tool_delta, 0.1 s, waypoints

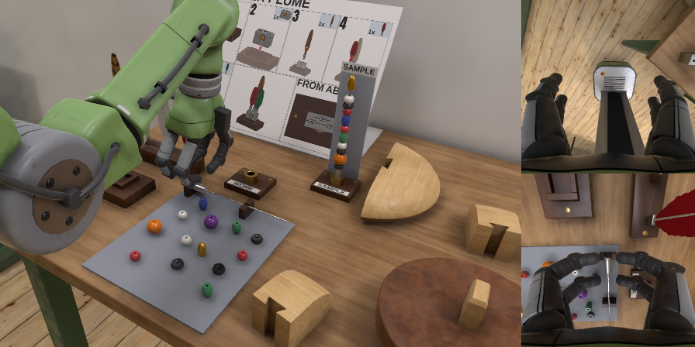R -95 363 572, -11 99 7, 51 -1 86, 20, tips 18 -18 130, 18 18 131, -18 19 130, -18 -18 131. L -516 278 467, 0 100 0, 100 0 5, 126, tips 18 74 147, 18 -74 147, -18 -74 147, -18 74 147. Base. Camera 405, 2 53 85, 100 -3 0

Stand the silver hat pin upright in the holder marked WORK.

R469499469500505500499t500500500i500500500m500500501r500500499 L500500500500500500500 B500500500
